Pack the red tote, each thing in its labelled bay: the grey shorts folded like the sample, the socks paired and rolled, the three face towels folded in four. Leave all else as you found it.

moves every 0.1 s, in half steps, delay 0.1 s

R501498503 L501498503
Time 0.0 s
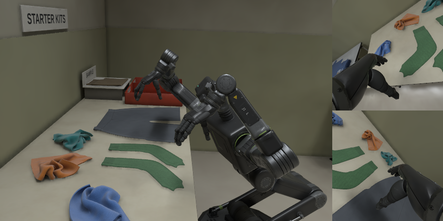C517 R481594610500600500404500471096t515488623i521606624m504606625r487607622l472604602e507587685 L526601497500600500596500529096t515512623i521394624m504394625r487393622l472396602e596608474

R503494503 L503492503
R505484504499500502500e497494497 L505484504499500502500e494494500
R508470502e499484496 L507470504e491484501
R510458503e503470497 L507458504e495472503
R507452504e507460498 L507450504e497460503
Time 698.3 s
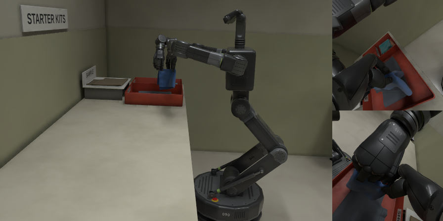C517 R493587799500600500495500400004t519533625i523552626m504551626r487547622l472549609e563555844 L515588797500600500495500400005t513469625i518449626m504448626r487453622l472451610e524541696

B507431493
B507431493
B507431492
B507431492
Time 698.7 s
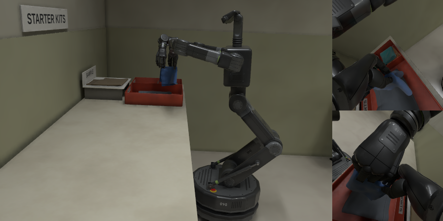C517 R497587830500600500493500400004t519533625i523552626m504551626r487547622l472549609e567555873 L519588828500600500493500400005t513469625i518448626m504448626r487453622l472451610e526541726

B507432493
B507433493
B507434493
B506438493
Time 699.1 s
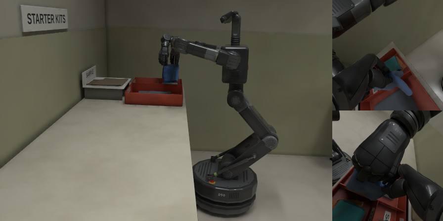C517 R501587860500600500491500400004t518533625i523552626m504551626r487547622l472549609e573554902 L523588858500600500491500400005t513469625i518448626m504448626r487453622l472451610e529541756

B506439494
B506442494
B506445494
B505448494
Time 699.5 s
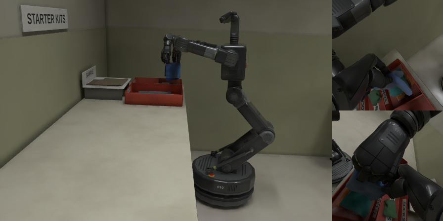C517 R506587887500600500490500401004t518533625i523552626m504551626r487547622l472549609e578554928 L528588885500600500489500401005t513469625i518448626m504448626r487453622l472451610e531541783

B505452495
B505456496
B504459496
B504464496
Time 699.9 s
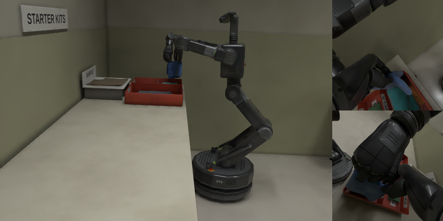C517 R510587909500600500488500401004t518533625i523552626m504551626r487547622l472549609e583554949 L532588906500600500488500401005t513469625i518448626m504448626r487453622l472451610e534541804

B503469496
B503474497
B502478498
B502484499
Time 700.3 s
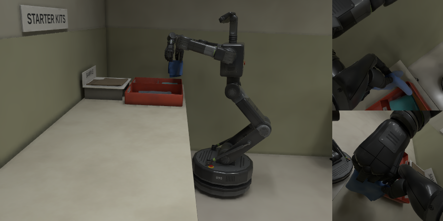C517 R513588924500600500487500401004t518533625i523552626m504551626r487547622l472549609e586554963 L535588921500600500487500401005t513469625i518448626m504448626r487453622l472451610e536541819

B501489499
B501494499
hold
hold
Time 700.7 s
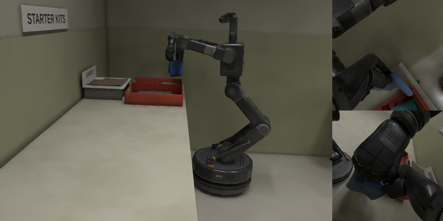C517 R514587929500600500487500401004t518533625i523552626m504551626r487547622l472549609e587554968 L536588926500600500487500401005t513469625i518448626m504448626r487453622l472451610e536541824

hold
hold
hold
hold
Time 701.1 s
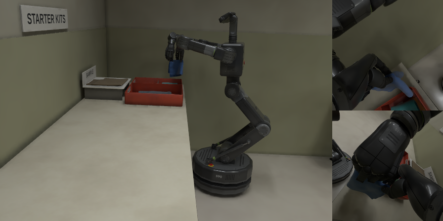C517 R514587929500600500487500401004t518533625i523552626m504551626r487547622l472549609e587554968 L536588926500600500487500401005t513469625i518448626m504448626r487453622l472451610e536541824

hold
hold
hold
hold
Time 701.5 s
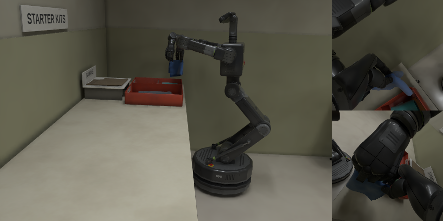C517 R514587929500600500487500401004t518533625i523552626m504551626r487547622l472549609e587555968 L536588926500600500487500401005t513469625i518448626m504448626r487453622l472451610e536541824

hold
hold
hold
R498498499 L498498499
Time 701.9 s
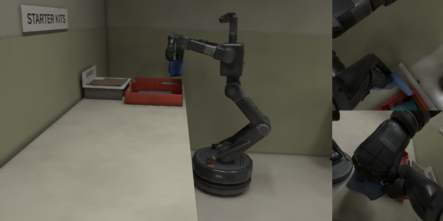C517 R514587929500600500487500401004t518533625i523552626m504551626r487547622l472549609e587554968 L536588926500600500487500401005t513469625i518448626m504448626r487453622l472451610e536541824

R496498501500498500500 L497498503500498500500
R492498504 L494498506
R489498507500496500500 L492498510500496500500
R486498510 L487498513
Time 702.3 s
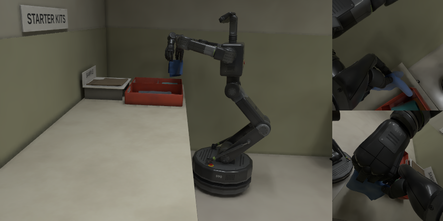C517 R513588930500600500488500401004t518533625i523552626m504551626r487547622l472549609e586555967 L535588927500600500487500401005t513469625i518448626m504448626r487453622l472451610e537541825

R483498513502496501500 L487498515500496500500
R480500515502494501500 L484498518500494500500
R478500516502492501500 L483500520502492501500
R475504517500490500500 L480502523502492501500
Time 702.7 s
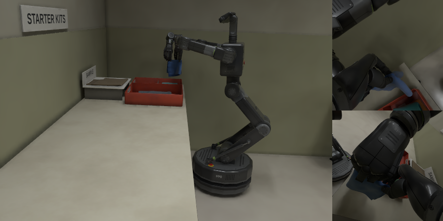C517 R510588933500600500490500400004t518533625i523552626m504551626r487547622l472549609e583554964 L532588930500600500490500401005t513469625i518448626m504448626r487453622l472451610e538542829

R475508519500490500500 L479508525500490500500
R478520516500492500500 L480516523500490500500
R484530511502494501500 L483524520500492500500
R489536507502494501500 L487532513501494503500
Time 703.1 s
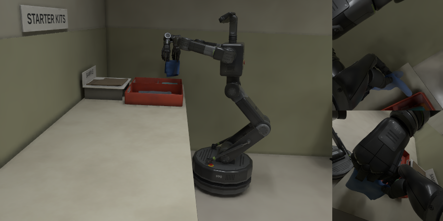C517 R505590936500600499496499400004t519533625i524552626m504551626r487547622l472549609e577554956 L528590935500600500496500400005t513469625i518448626m504448626r487452622l472451610e539544835

R492538504 L493536508
R497538495 L496540499500496500500
R501536485500498500500 L499538491500496500500
R502528475 L500534479e487528481
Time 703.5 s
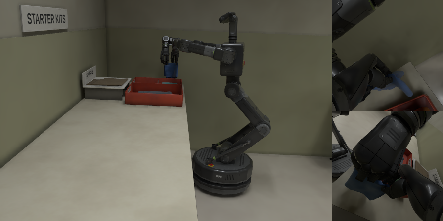C517 R503597938500600500499500400004t519533625i523552626m504551626r487547622l472549609e574557953 L526596937500600500498500400005t513469625i518448626m504448626r487452622l472451610e540549837

R500522466 L502524469e483522467
R501512458 L500516460e482514465
R500508454 L500510456e484502459
R502506454 L500506454e485498457
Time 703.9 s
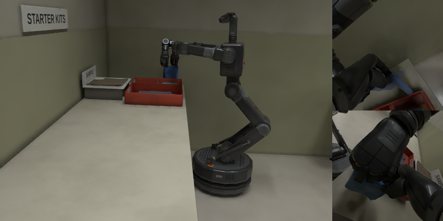C517 R502602933500600500500500400004t519533625i523552626m504551626r487547622l472549609e575560954 L525602934500600500500500400005t513469625i518448626m504448626r487453622l472451610e537552831

R502506456e497502497 L500506454e486500458
R502506456 L500506456e487502456
R500504456 L500506456e488502458
R500508454 L500508454e489502456
